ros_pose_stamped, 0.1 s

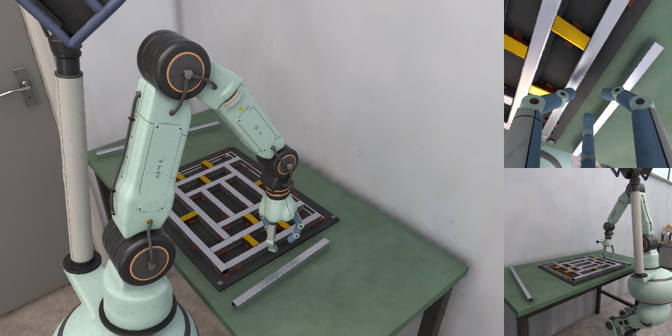R 312 -26 49, 1 -1 -100, 0 -100 1, 45, tips 0 -30 147, 27 16 147, -26 16 147. Base. Camera -239 -674 844, 49 67 -56, 79 -61 -3
pose: {position: {x: 0.3115, y: -0.0262, z: 0.0485}, orientation: {x: 1.000, y: 0.002, z: 0.004, w: 0.005}}
gripper: {position: 0.0450}
thumb: {thumb_x: 0.0000, thumb_y: -0.0302, thumb_z: 0.1468}
index: {index_x: 0.0266, index_y: 0.0157, index_z: 0.1466}
middle: {middle_x: -0.0260, middle_y: 0.0157, middle_z: 0.1468}
base: {forward: 0.0000, left: 0.0000, turn_left: 0.000}

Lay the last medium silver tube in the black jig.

pose: {position: {x: 0.2939, y: -0.0620, z: 0.0495}, orientation: {x: 1.000, y: 0.012, z: 0.004, w: 0.005}}
gripper: {position: 0.0444}
thumb: {thumb_x: 0.0000, thumb_y: -0.0302, thumb_z: 0.1470}
index: {index_x: 0.0261, index_y: 0.0154, index_z: 0.1467}
middle: {middle_x: -0.0260, middle_y: 0.0156, middle_z: 0.1468}
base: {forward: 0.0000, left: 0.0002, turn_left: 0.000}
